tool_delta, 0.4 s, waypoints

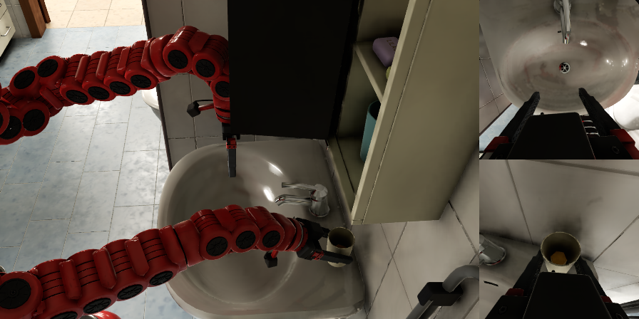R 229 863 587, 80 58 19, 23 0 -97, 55. L -24 763 778, 0 100 0, 7 0 -100, 80. Camera 1760, 0 70 71, 100 0 0

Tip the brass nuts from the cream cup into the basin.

R503500493501500500490 L500500500500500500500
